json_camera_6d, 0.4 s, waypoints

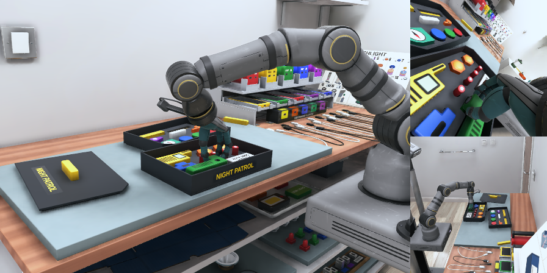R 18 48 867, -4 95 30, 72 -18 67, 26, tips 13 20 104, 18 58 105, 2 58 105. Base. Camera 360, 4 -96 -29
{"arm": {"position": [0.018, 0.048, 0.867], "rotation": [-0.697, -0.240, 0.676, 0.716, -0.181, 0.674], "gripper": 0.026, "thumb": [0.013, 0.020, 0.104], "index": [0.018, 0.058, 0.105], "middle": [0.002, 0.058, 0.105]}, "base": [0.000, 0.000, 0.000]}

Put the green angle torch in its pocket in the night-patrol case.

{"arm": {"position": [0.019, 0.054, 0.869], "rotation": [-0.697, -0.239, 0.676, 0.716, -0.180, 0.674], "gripper": 0.011, "thumb": [0.015, 0.040, 0.099], "index": [0.017, 0.045, 0.102], "middle": [0.003, 0.050, 0.102]}, "base": [0.000, 0.000, 0.000]}
